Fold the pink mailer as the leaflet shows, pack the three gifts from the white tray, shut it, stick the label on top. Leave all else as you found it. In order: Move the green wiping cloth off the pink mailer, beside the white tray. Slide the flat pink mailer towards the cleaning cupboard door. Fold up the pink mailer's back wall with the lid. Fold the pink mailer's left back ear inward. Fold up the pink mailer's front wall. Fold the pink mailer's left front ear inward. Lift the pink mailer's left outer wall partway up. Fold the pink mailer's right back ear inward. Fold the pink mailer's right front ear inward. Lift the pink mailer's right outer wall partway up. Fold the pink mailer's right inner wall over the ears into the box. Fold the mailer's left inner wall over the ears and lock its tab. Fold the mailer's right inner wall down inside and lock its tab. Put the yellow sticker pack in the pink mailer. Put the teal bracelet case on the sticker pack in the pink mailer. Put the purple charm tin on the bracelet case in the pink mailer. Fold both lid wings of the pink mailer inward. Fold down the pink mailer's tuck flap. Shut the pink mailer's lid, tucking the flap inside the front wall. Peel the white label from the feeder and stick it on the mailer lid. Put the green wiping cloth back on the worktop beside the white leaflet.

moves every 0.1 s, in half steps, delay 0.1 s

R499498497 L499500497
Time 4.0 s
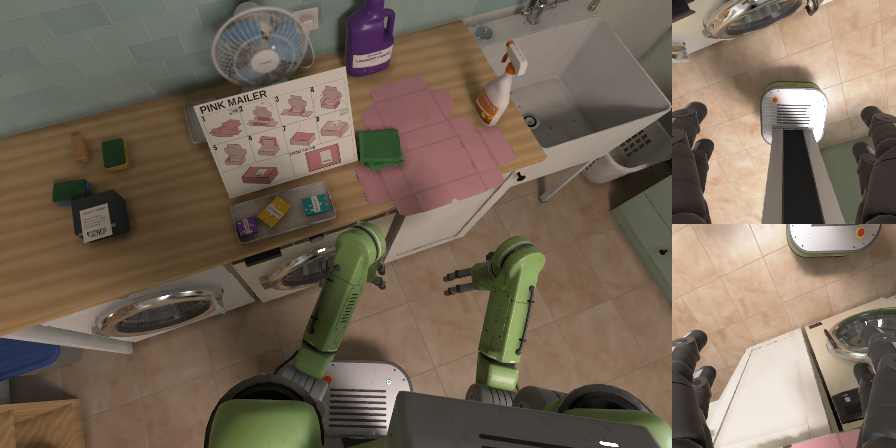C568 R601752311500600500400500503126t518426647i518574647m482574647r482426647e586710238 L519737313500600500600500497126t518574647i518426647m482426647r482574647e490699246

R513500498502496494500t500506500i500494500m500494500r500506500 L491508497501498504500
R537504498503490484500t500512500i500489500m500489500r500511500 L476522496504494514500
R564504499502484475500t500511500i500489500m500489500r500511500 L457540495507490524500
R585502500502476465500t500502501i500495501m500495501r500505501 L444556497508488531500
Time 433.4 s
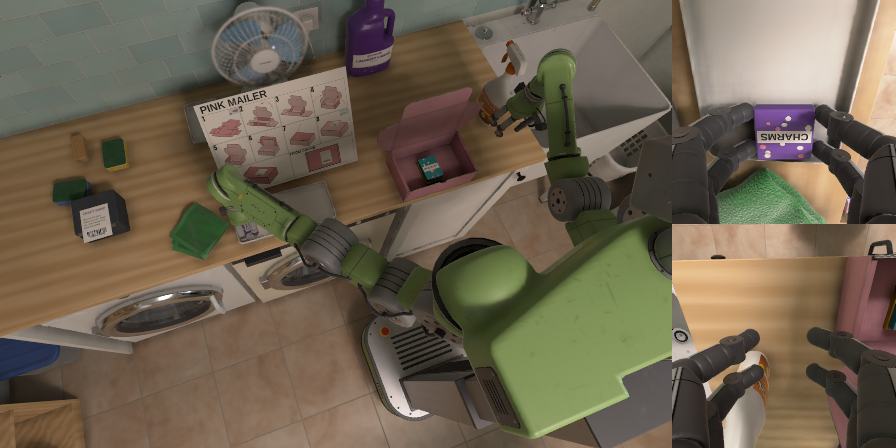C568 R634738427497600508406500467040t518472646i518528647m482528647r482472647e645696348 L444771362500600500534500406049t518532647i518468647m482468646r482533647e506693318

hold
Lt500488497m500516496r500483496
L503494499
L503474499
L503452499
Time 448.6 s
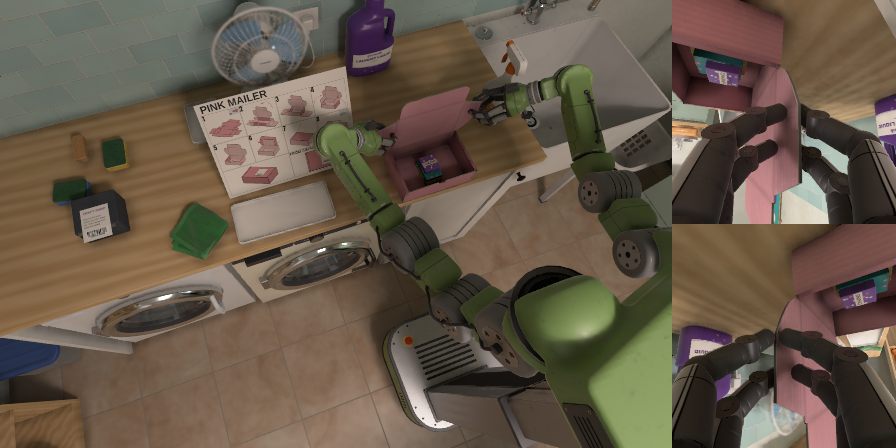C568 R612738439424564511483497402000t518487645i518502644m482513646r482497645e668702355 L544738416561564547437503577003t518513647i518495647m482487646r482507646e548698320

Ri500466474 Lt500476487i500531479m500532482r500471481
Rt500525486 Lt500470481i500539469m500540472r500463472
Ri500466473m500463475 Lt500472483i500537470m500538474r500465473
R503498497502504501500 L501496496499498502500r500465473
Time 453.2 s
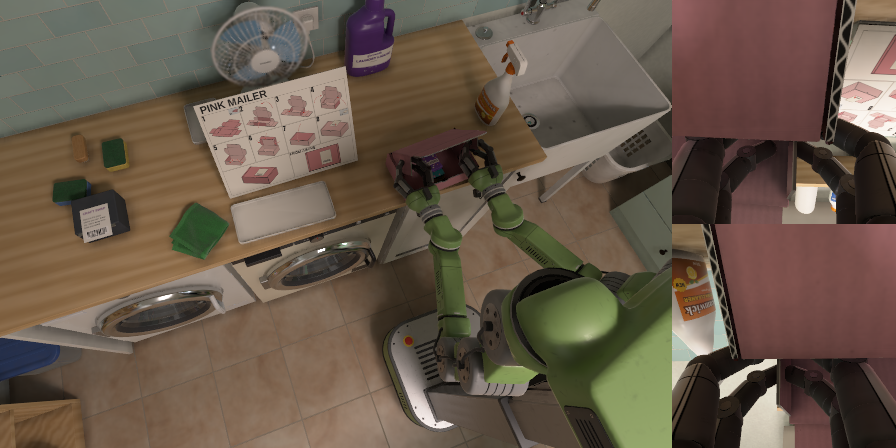C568 R609749416471502596404497471000t518490644i518503644m482506644r482494645e678732300 L561748399466502594406502466018t519519646i518485647m482485646r482517646e580732264

Ri501465473m501470479r501540468 L517498459500496500500
L522500444500492500500m500498500
L524496437500492500500t500502500i500497500m500497500r500503500
L514494441495494502500t500508500i500492500m500492500r500508500
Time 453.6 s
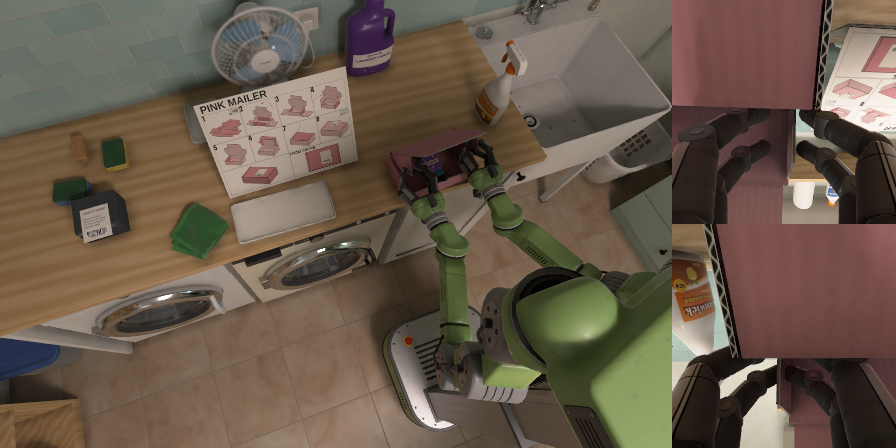C568 R609749416471502596404497471000t519490644i518503644m482506644r482494645e678732300 L564748391463502593407502463024t519520646i518480647m482481646r482520646e578731258

R501498498 L498494453487496506500t500513500i500487500m500486500r500513500
L476492466477498511500t500513500i500487500m500487500r500513500
L459490477470500513500m500491500
L455488482468502514500
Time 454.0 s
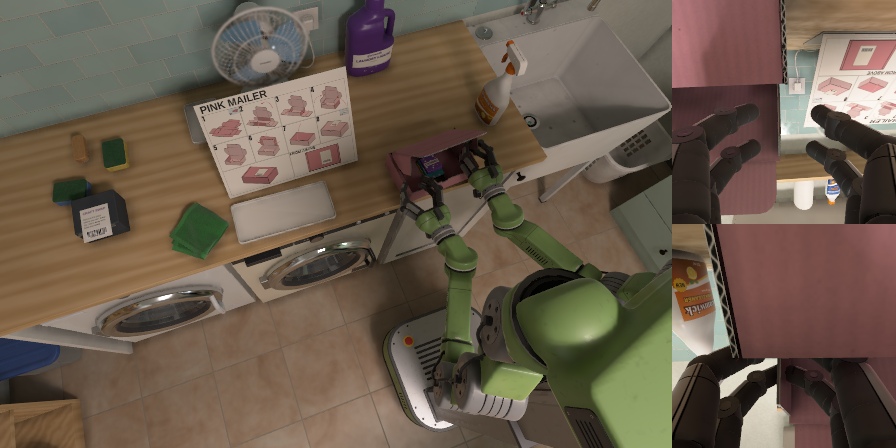C568 R609749416471502596404497471000t519490644i518503644m482507644r482494645e678732300 L564747381460510591408494460047t519532646i518469647m482469646r482531647e576728249

L455486482468504514500
L457484483468506514500
L460482488468508514500e525478500
L471474498468510514500e517488519
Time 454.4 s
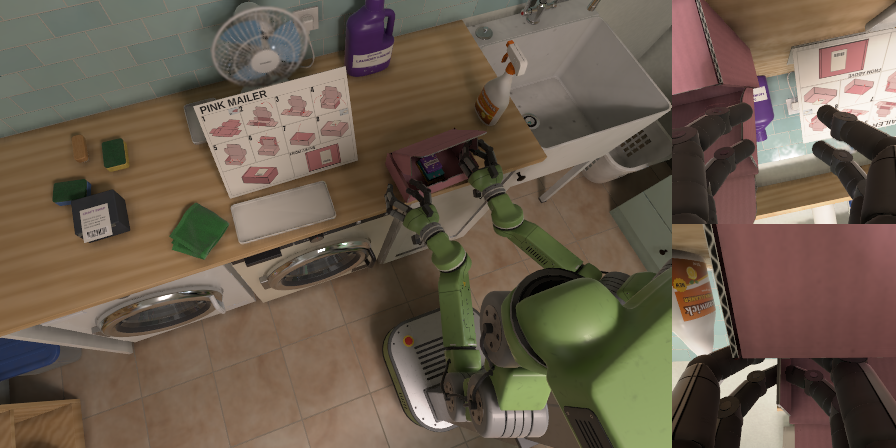C568 R609749416471502596404497471000t519490644i518503644m482507644r482494645e678732300 L554745377461528588409476467055t519536646i518465647m482465646r482535646e581722245

Rt499521488i501465473m501470480r501540467 L483466511468510514500e507492534
Re499496502 L491462518468512514500e499490546
Re500502500 L492460523466512511500e495488556
L493458521467512510500
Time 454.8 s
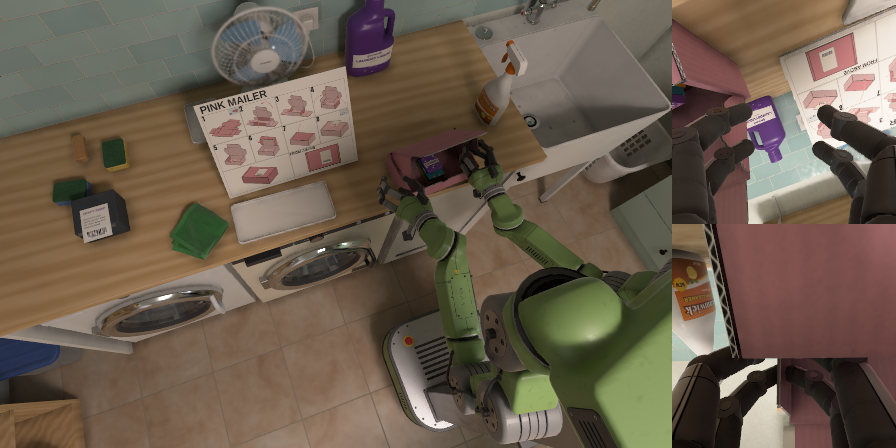C568 R609749416471502596404497471000t518490644i518503644m482507644r482494645e677730300 L549739379463544582410460482055t519536646i518465647m482465646r482535646e583720252

L493456521469514510500
L493458521469516510500
L491458520467516510500
L491458520468518508500
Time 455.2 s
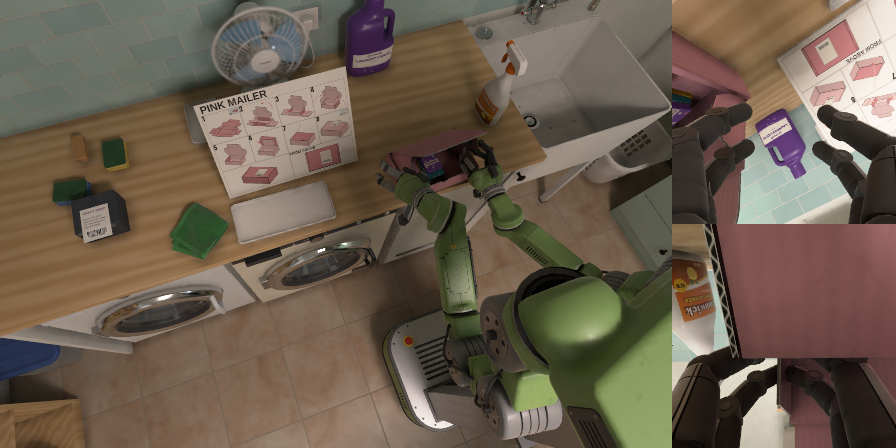C568 R609749416471503596404497471000t518490644i518503644m482507644r482494645e678731300 L547730384468560573413451502055t519536646i518465647m482465646r482535646e581717266

L493458521469518508500
L491458518470518506500
L491458518470518506500
Rt500520489i501465473m501471480r501541466 L491458520471520505500
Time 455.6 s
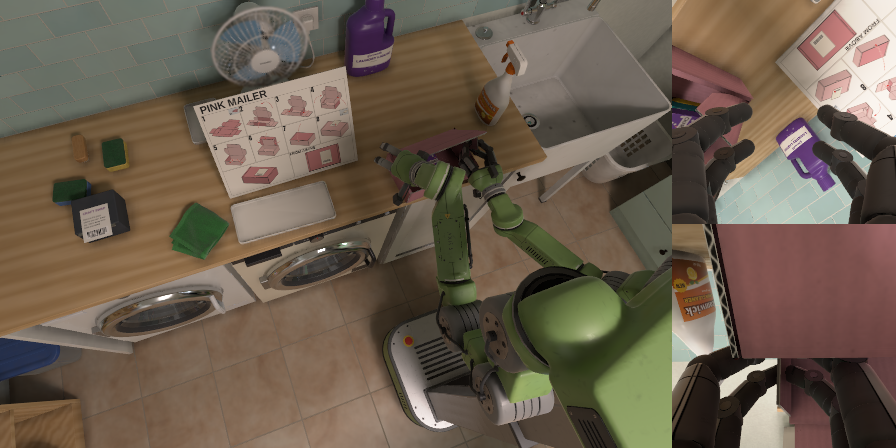C568 R609749416471503596404497471000t518490644i518503644m482507644r482494645e678731300 L546722388473574562418449526055t519536646i518465647m482465646r482535646e578711283

L493458519471522505500
L502464520471522505500
L512472521471522503500
L524482521472522501500
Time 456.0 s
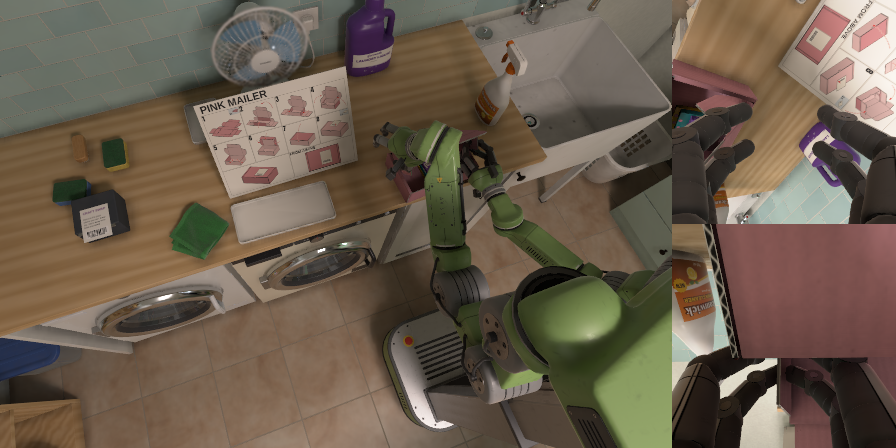C568 R609749416471503596404497471000t518490644i518503644m482507644r482494645e678731300 L545714392479585548426454549055t519536646i518465647m482465646r482535646e573701299

L537492522474524501500
L545498522475524500500
L545500522475524498500
L546500520475526498500
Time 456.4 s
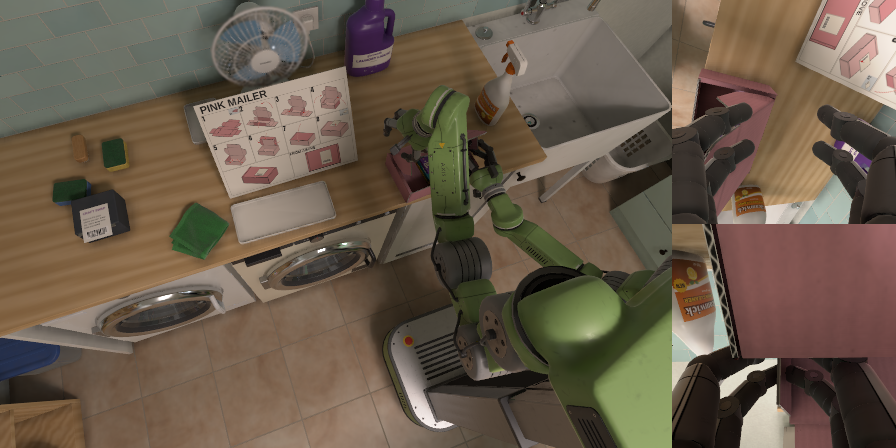C568 R609749416471503596404497471000t518490644i518503644m482507644r482494645e678731300 L552712397486593532437466570055t519536646i518465647m482465646r482535646e573691311

L548500521476526496500
L547500523477526494500
L549502524477526494500
L561504526482520496500
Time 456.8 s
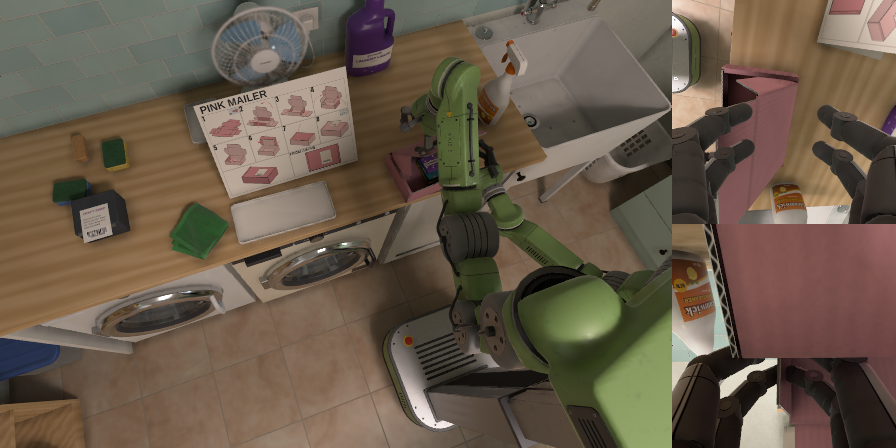C568 R609749416471503596404497471000t518490644i518503644m482507644r482494645e678731300 L562712402493598516452482586055t519536646i518465647m482465646r482535646e575681321

L574510530489514496500
L567510526494508498500
L551508518
Ri501465473m501471481r501541465 L527504507
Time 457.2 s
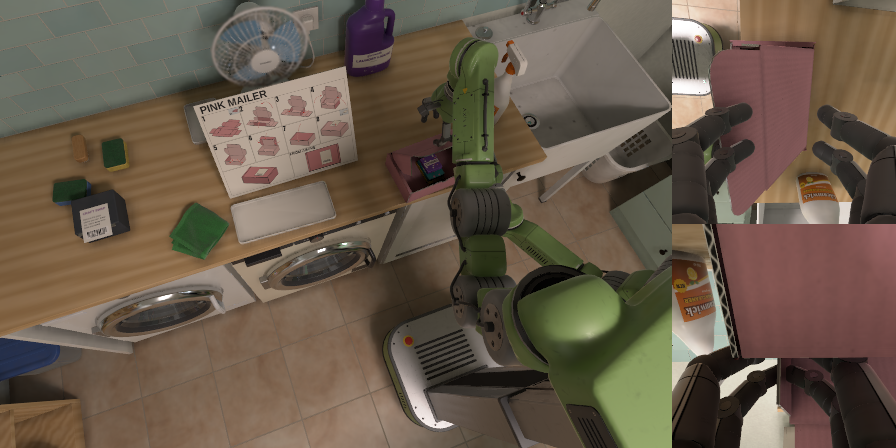C568 R609749416471503596404497471000t518490644i518503644m482507644r482494645e678731300 L577714408497600506462493592055t519536646i518465647m482465646r482535646e579675331

hold
hold
L497498497501500498500
hold
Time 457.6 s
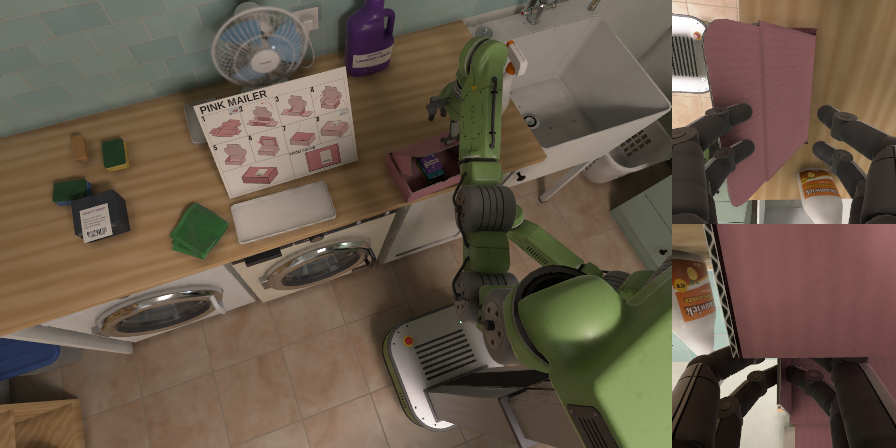C568 R609749416471503596404497471000t518490644i518503644m482507644r482494645e678731300 L580715410497600506462493592055t519536646i518465647m482465646r482535646e581675332

L503506492t500501500i500498500m500498500r500502500
L505520479496500499500
L507532468492500497500t500503500i500497500m500497500r500503500
L509540467489500496500
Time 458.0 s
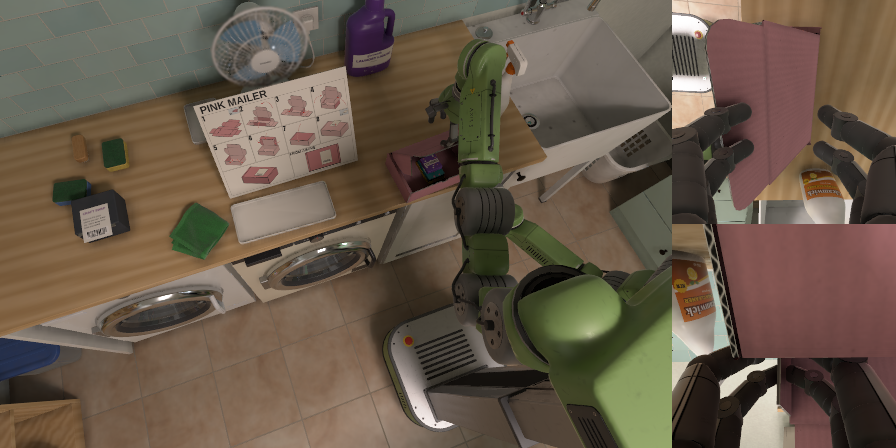C568 R609749416471503596404497471000t518490644i518503644m482507644r482494645e678731300 L581717408498600505462494592057t519536646i518464647m482464646r482536646e581676330

L507546475485500495500t500503500i500496500m500495500r500503500
Rt499519490i501463470m501471481r501541465 L505550485482500491500m500494501
L501552496480500491500i500495500m500493501
L499548504479500493500m500492502
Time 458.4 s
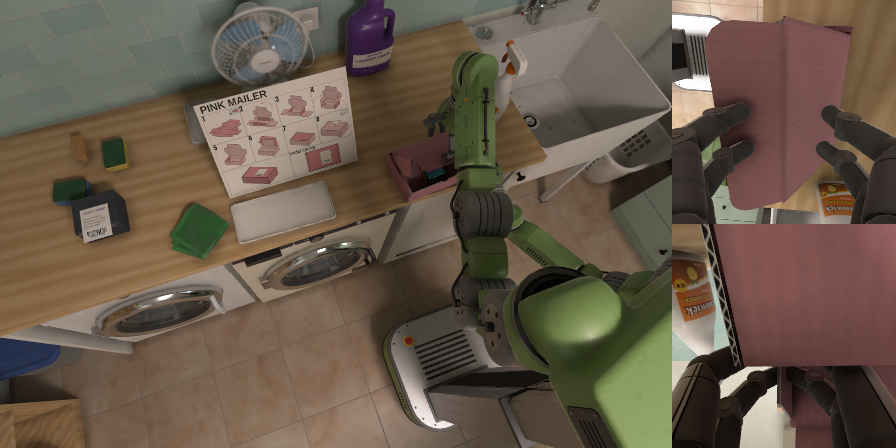C568 R609749416471502596404497471000t518490644i518503644m482507644r482495645e678731300 L582725403502600495462506592061t519539646i518462646m482465645r482539646e580677330

L499540504483500494500t500496500i500504500m500499501r500496500
L498532499t500492499i500512499m500512499r500489499
L499524497503500503500t500485498i500523496m500526496r500478496
L499518496511500506500t500493499i500513498m500516498r500489498
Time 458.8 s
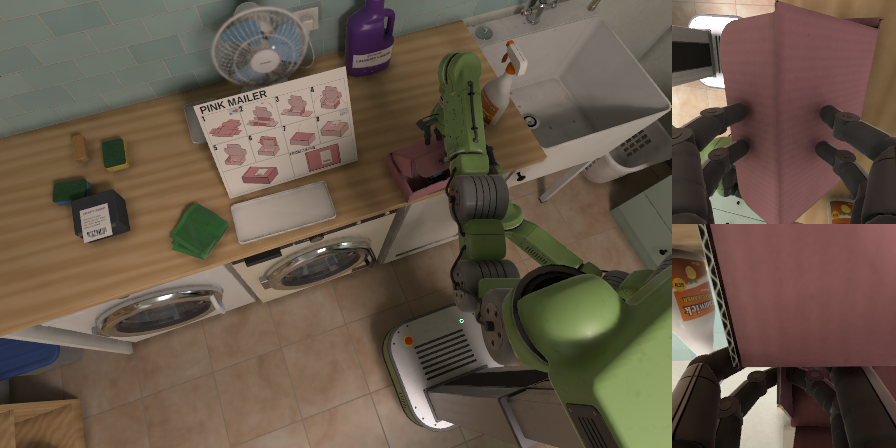C568 R609749416471502596404497471000t518490644i518503644m482507644r482495645e678731300 L582733404508598483463519591057t519536646i518463646m482462646r482536646e579675337

Rt500511495i501477486m501482491r501526484 L500514494511500506500t500504501i500498501m500499501r500502501
Rt500501499i500497499m500498499r500503499 Lt500508502i500493502m500494502
Rt500499500i500501500m500501500r500499500 Lt500507502i500493502m500493502r500504502
R500500500501500498500t500499500i500501500m500501500 L499508497i500496501m500496501
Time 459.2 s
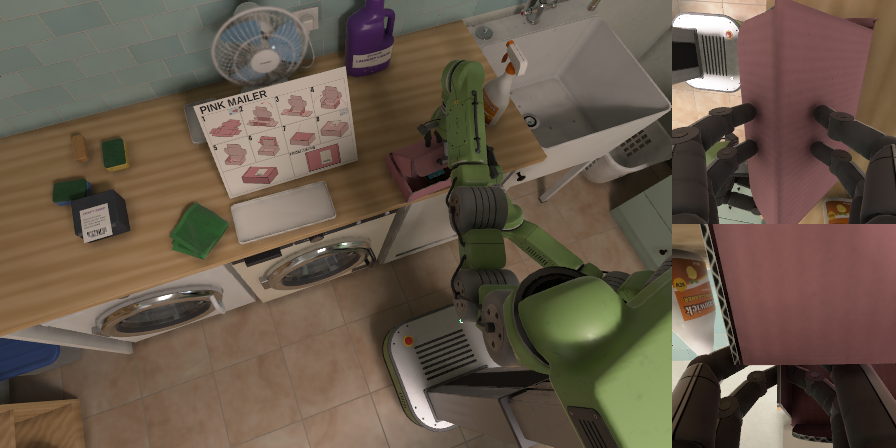C568 R609749416471502596404497471000t518490645i518504645m482508645r482494645e678731300 L582735404505599489462512592051t519534646i518466646m482466646r482534646e580680334

Rt500498500i500501500m500501500r500499500 Lt500499500i500498500r500501501
Rt500498500i500501500m500502500r500499500
Rt500497500i500502499m500503500r500498499
Rt500499500 Lt500497499i500504499m500505499r500495499
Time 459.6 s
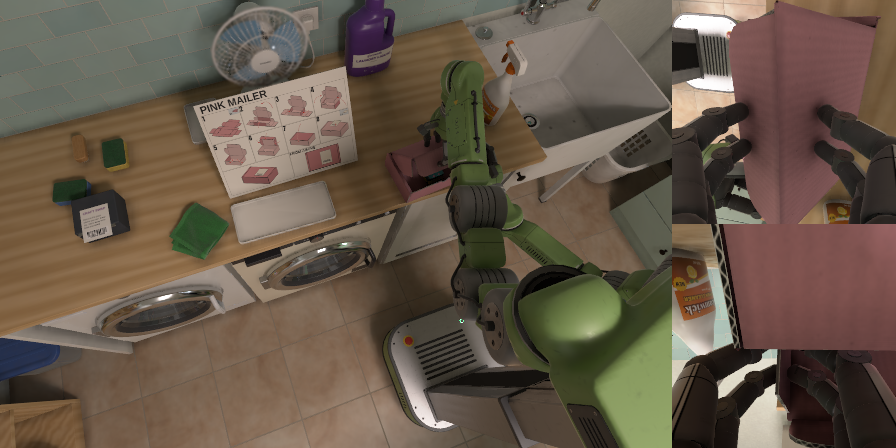C568 R609749416471502596404498471004t518487645i518507646m482510645r482491646e678731300 L582736404505599488462513592058t519536647i518462647m482462647r482537647e580680334

Rt500501500m500501500 Lt500493499i500510499m500511498r500490498
L499502497r500490498
R504498489500498500500t500497500i500508501m500505500r500492501 Lt500494499i500509499
R509496467498494499500t500495501i500510501m500507501r500491501 Lm500507499
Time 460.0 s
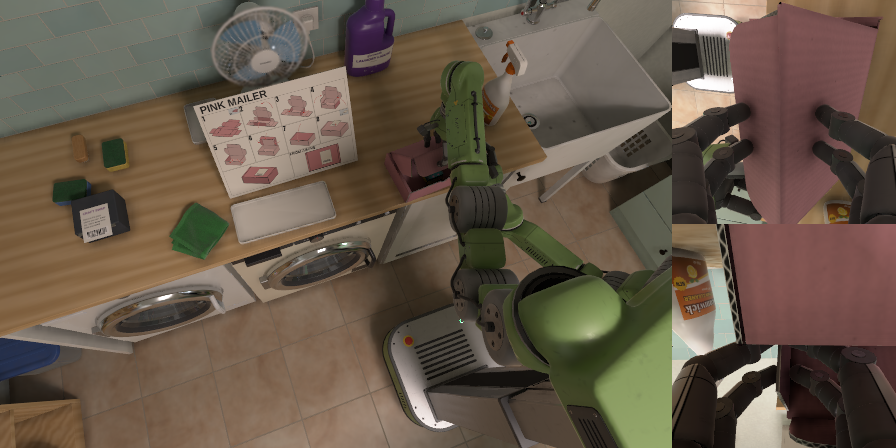C568 R609749416471502596404498471005t518487645i518508644m482512645r482490645e678731300 L582736404505599488462512592054t519534647i518464647m482464646r482535646e580680334

R516494448496492499500t500494501i500510501m500508501r500492501 Lt500496499r500493499
R523490440497490497500t500491501i500512501m500514501r500490501 Lt500498499i500506499m500505499r500496499
R531492454495492490500t500486501i500515501m500520501r500486501 Lt500499500i500504500m500503500r500497500
R537490485491496478500t500483501i500518501m500525500r500483501 Lt500499500i500503500m500502500r500498500
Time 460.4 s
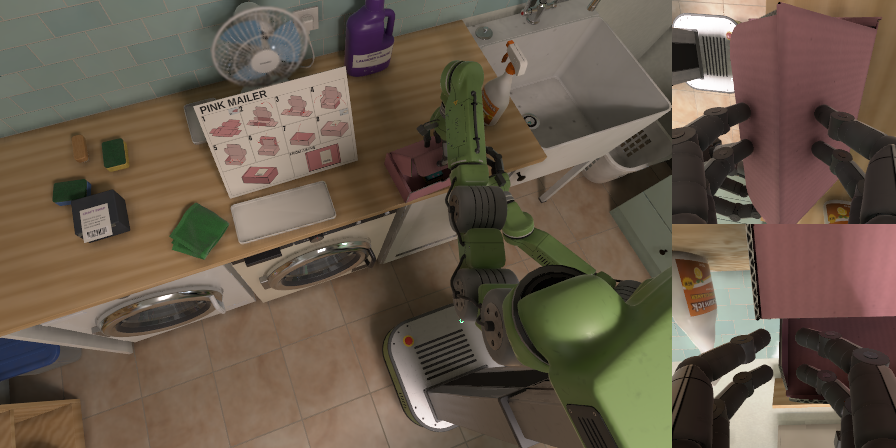C568 R613748407466505594406499466023t518480646i518519646m482521646r482480646e685729292 L582736404505599488462512592054t519533646i518464647m482464646r482535646e580680334

R541488510487496470500t500487500m500521499r500486500 Lt500499500i500502500m500501500r500499500
R542486519486494468500m500508500 Lt500499500i500501500
R542486519487494466500i500504500m500499500r500496500 Lm500501500r500499500
R541482521487494466500m500494501 Li500502500m500502500
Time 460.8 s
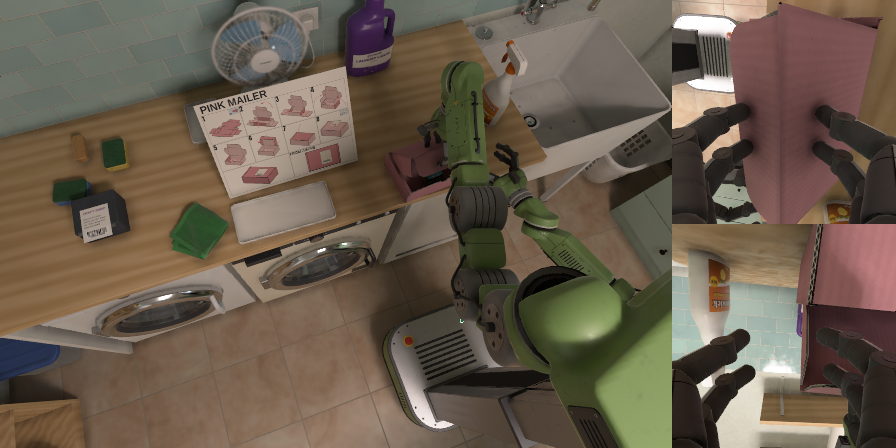C568 R622747407465520591409514462057t518463647i518536647m482545646r482464646e685721286 L582736404504599488462513592055t519534646i518463647m482463646r482535646e580680334

R537480522488494468500e476440508 Li500504500m500503500r500498500e500504500
R525482519488492468500m500496500 Lt500498500
R510490519486488468500e484494520
R500496517484488467500e484506528
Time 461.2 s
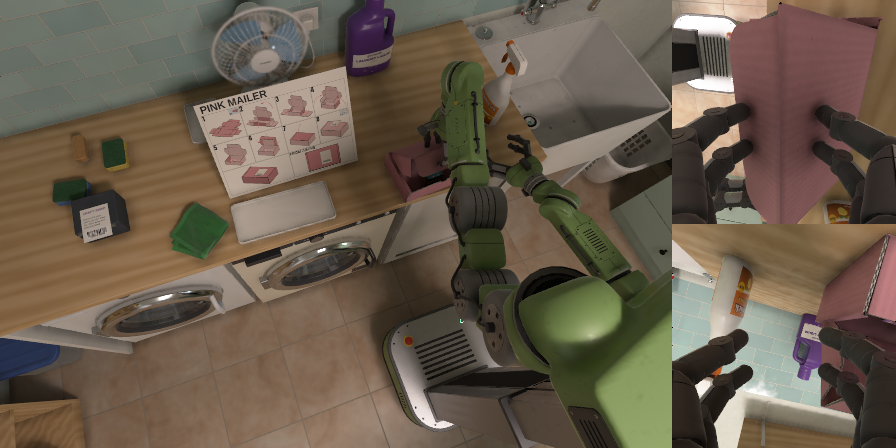C568 R630744411467537587416532455059t518462646i518538647m482539647r482462647e681707287 L582736404505599488462512592055t519534646i518463647m482463646r482535646e580680334

R495496515485486469500e485510535 Lt500499500i500503500m500502500r500499500
R493496514485486469500e484504539 Li500502500
R493498513483486469500e483500543 Lm500501500
R495498513483486471500 Lt500501500
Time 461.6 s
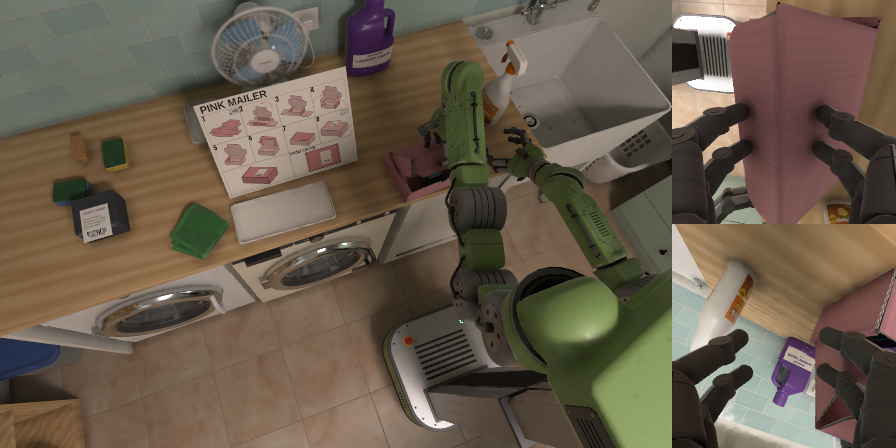C568 R629745415470554578431544443060t518462646i518538647m482538646r482462647e677709294 L582736404504599488462512592055t519534647i518463647m482463647r482535646e580681334

R495498515482484472500 Li500501500r500501500
R495498515484482473500
R495500515484482473500 Lt500498500i500504499m500503500r500499500
R495500513482480472500 Lt500496500i500507499m500506500r500495500
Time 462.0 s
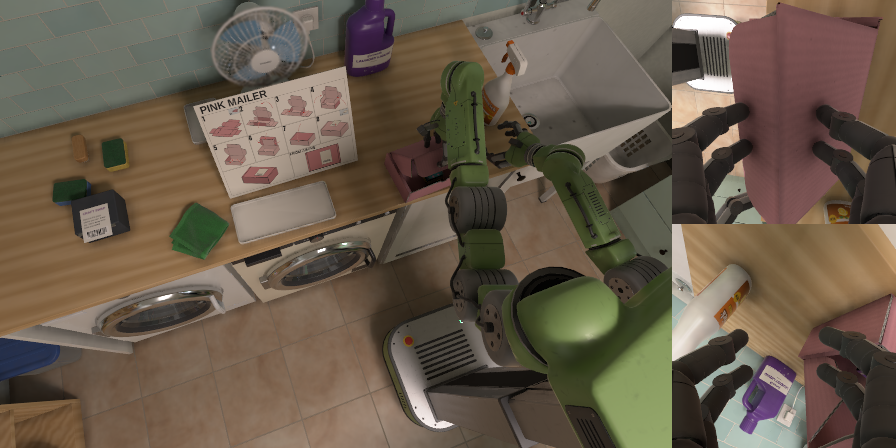C568 R628745418474569567449549430060t518462646i518538647m482538646r482462647e673707304 L582736404504599488462513592056t519535647i518462647m482463647r482535646e580681334

R495498515481480474500 Lt500496499i500508499m500507499r500494499
R495500515483480477500 Lt500497499i500506499m500506499r500496499
R495500513483478477500 Lt500499500i500504500m500504500r500498500
R495498513481478476500 Li500503500m500502500r500499500
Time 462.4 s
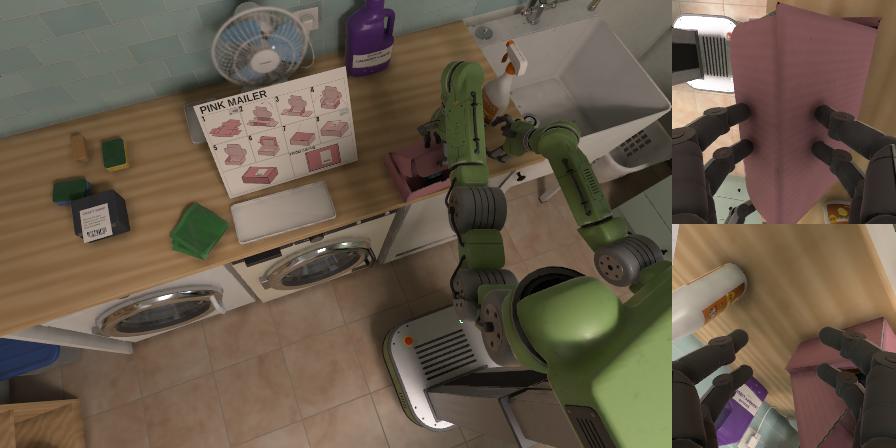C568 R627746421479582554470547417060t518462646i518538647m482538646r482462647e669704316 L582736404504599488462512592053t519533646i518464646m482464647r482534646e580681334

R495498515480478478500 Lt500501500i500502500
R493500514479476480500 Li500501500m500501500r500500501
R492502512481476483500
R488502509479476486500
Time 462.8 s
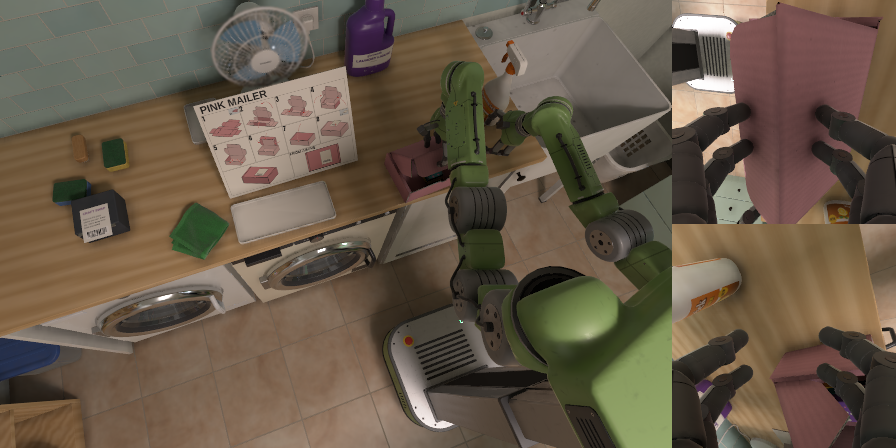C568 R627747424486592538493537407060t518462646i518538647m482538646r482462647e664699329 L582736404504599488462512592055t519534646i518463647m482464647r482535646e580681334

R483504505478474490500 Lt500499500i500502500r500499500
R477506498476474496500 Li500503500m500503500
R470508494476474502500 Lr500498499
R469510491475474504500 Lr500499499
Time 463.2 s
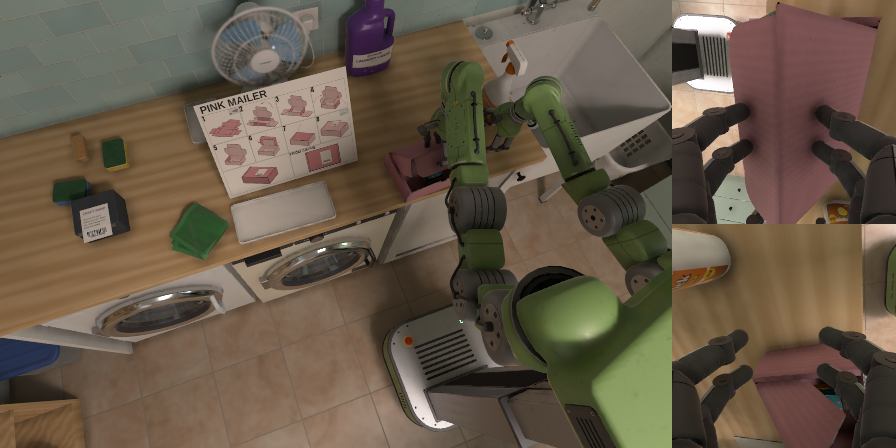C568 R623748425487597519514521403060t518462646i518538647m482538646r482462647e659693341 L582736404505599488462512592055t519534646i518463647m482463647r482535647e580681334

R469510491476474507500 Li500502500m500502500
R471510492478474507500 Lr500501500
R477514492483480507500e485494541 Lt500501500m500501500e499498504
R485522495488488504500 Lm500502500r500499500
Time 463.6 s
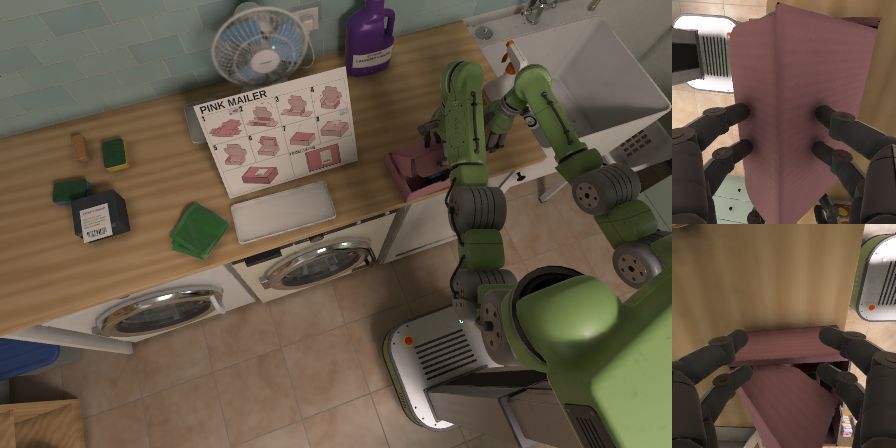C568 R616751423482598498533504406060t518462646i518538647m482538646r482462647e655688352 L582736404505599488462513592055t519534646i518463647m482463647r482535646e580681334

R493526495495494502500 Lt500499500i500503500
R497520497 Lt500497500i500506499m500506499r500496500
R499516497 Lt500496499i500507499m500507499r500494499
R499514497500500500500 Li500506499m500506499r500496499
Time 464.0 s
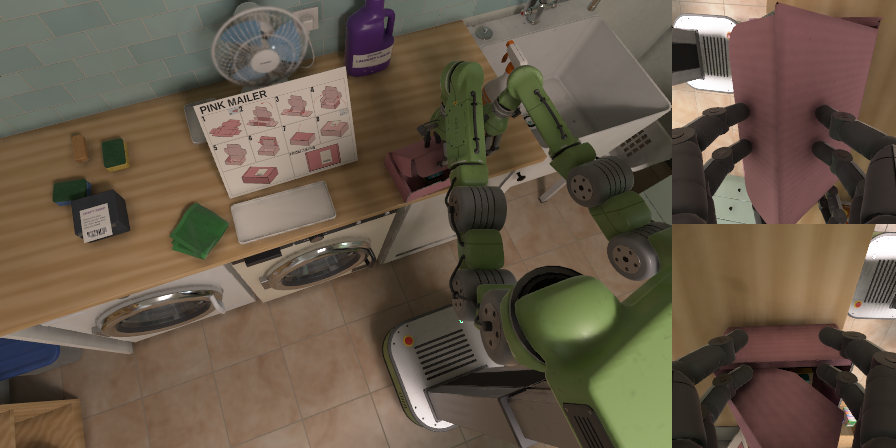C568 R614756422480598491538500408060t518462646i518538647m482538646r482462647e654690355 L582736404505599488462513592055t519534646i518463647m482463647r482534646e580681334

R501516496 Lt500499500i500503500m500503500r500497500
Li500502500m500501500r500499500
Lt500500501i500501500
Rm500498501r500499501 Li500501500r500499500
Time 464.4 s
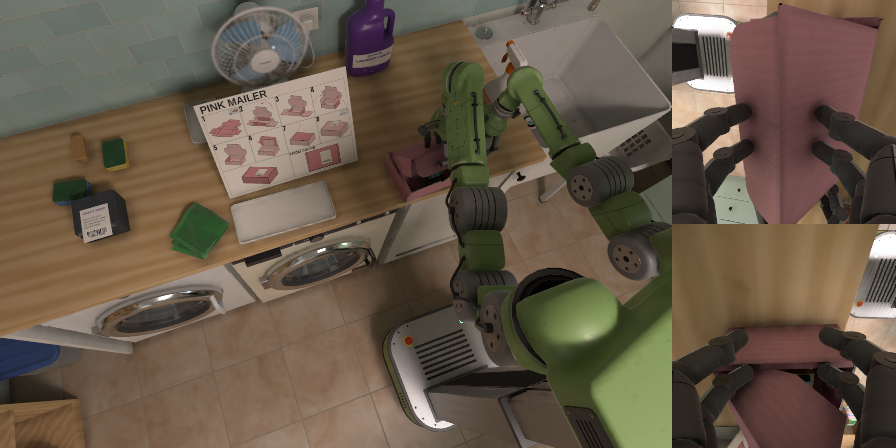C568 R614756422479597491538500408060t518462646i518538647m482539646r482463646e654690356 L582736403504599489462512592054t519534646i518464646m482464646r482535646e580681334

Lm500501500
Rr500498501 L500504500504500501500t500497499i500505499m500505499r500495499
Rm500497502 L501508496509500503500t500495499i500509499m500508499r500492499
L505512493513500505500
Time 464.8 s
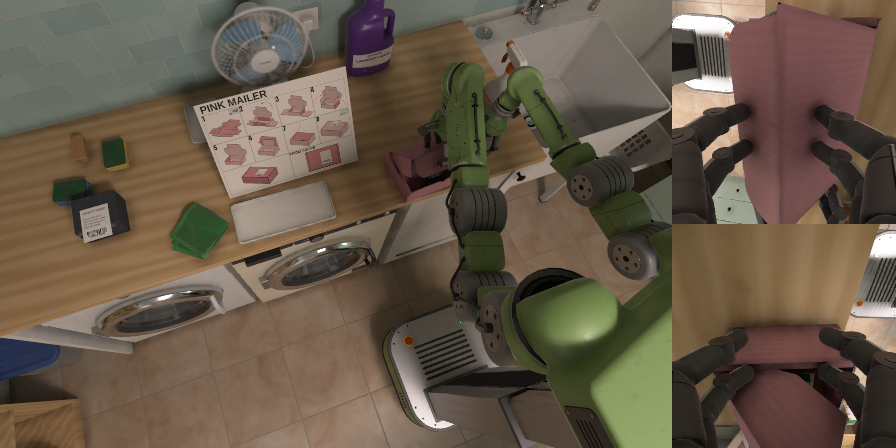C568 R614756423479597491538500408060t518462646i518538647m482539646r482463646e654690356 L582736404504599490462510592053t519533646i518464646m482464646r482533646e580681333

L505516491518498509500
L507518492518498509500t500498500i500505500m500505500r500496500
Rm500497501r500497501 L507514492515498505500t500499500i500502500m500502500r500498500
L506512496513498505500t500497499i500506499m500506499r500495499
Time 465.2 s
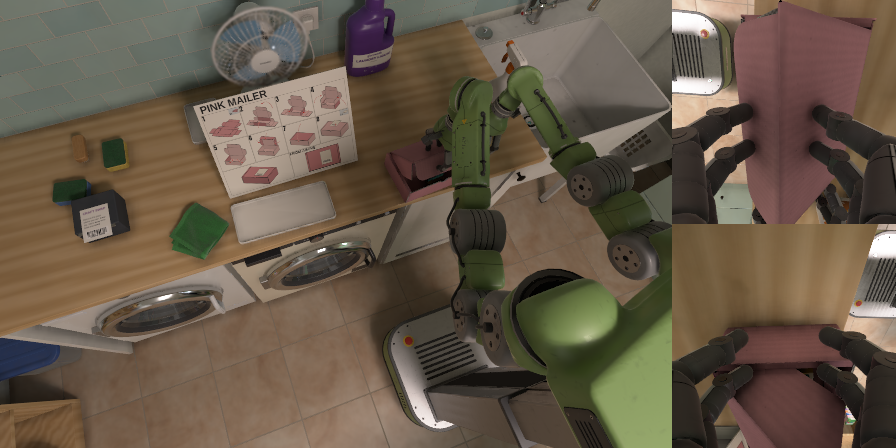C568 R614756422479597491539500408060t518462646i518538647m482538647r482462647e654689356 L583739402498600503461496592050t519531646i518466646m482466646r482532646e581689325

L503512499513500505500i500505499
L503512499515500505500
L503514497518500509500
L503514497520500509500r500497500
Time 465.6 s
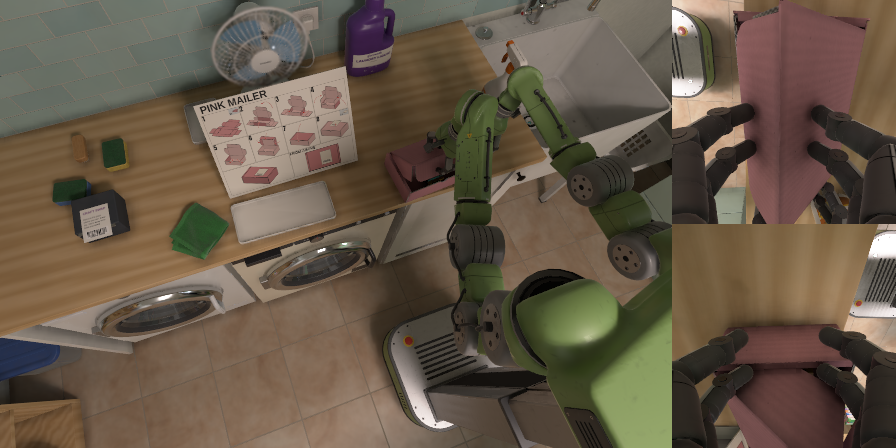C568 R614756422479597491539500408060t518462646i518538647m482538647r482462647e654689356 L583741401494599514461485591047t519530646i518467646m482467646r482530646e582695319

L503512499517500506500m500504500
L503512499515500505500
L503516497516500508500m500502500
L504520495516500508500
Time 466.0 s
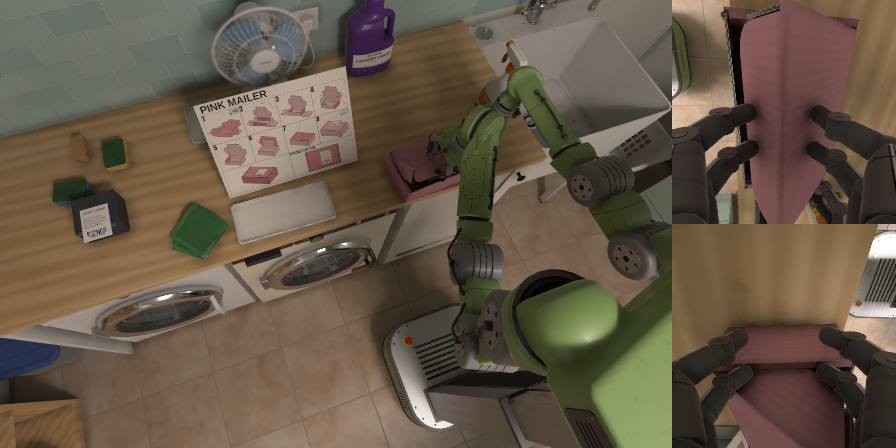C568 R614756422479597491539500408060t518462646i518538647m482538647r482462647e654690356 L583743401489596526462472588044t519529645i518469645m482469645r482529646e583702312

Rr500498500 L504520495517500506500i500503500m500503500
L504520495517498506500
L504518495517500506500
L503518497514500507500
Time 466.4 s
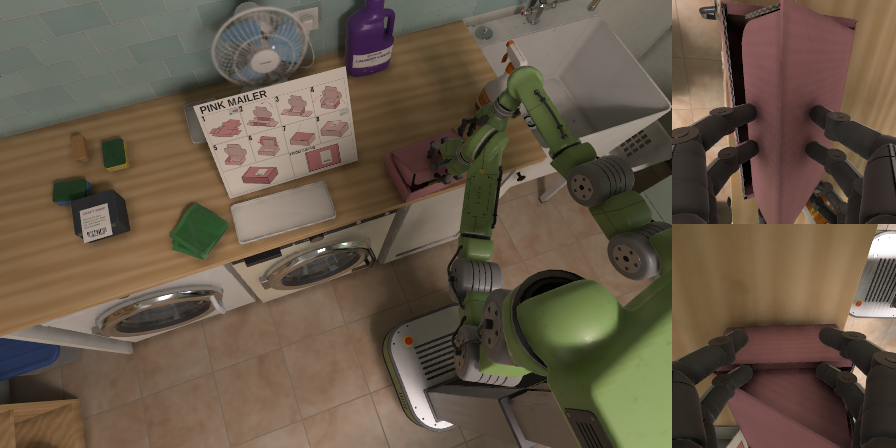C568 R614756422479597491539500408060t518462646i518538647m482538646r482462646e654689356 L584746399484591537464459584043t519529645i518470645m482470645r482529646e584708304

L503518497513500507500m500502500
L503516497513500505500
L503518499515500505500
L503518499515500505500
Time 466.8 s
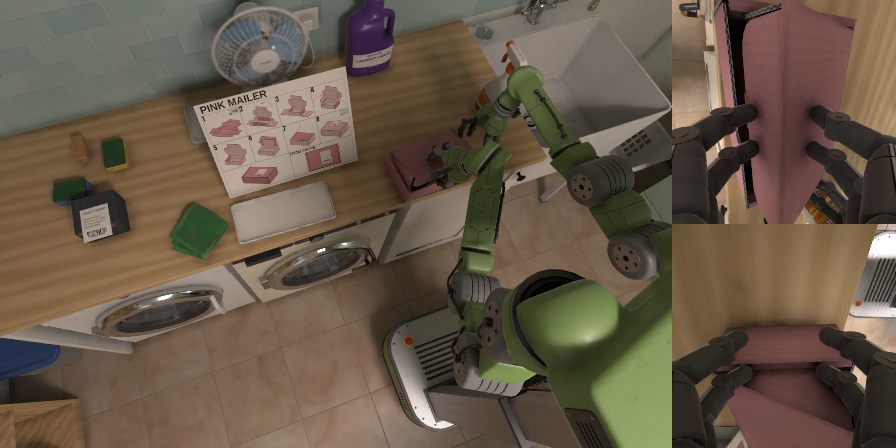C568 R614756422479597491539500408060t518462646i518538647m482538646r482462646e654689356 L585749398480587546466450580043t519529645i518470645m482470645r482529646e584712297

L503516499513500505500
Rr500499501 L503514499i500501500m500501500r500499500
L503510497496500499500i500501500m500501500r500499500
Rm500499501 L504504495485500495500t500501500i500499500m500499500r500501500
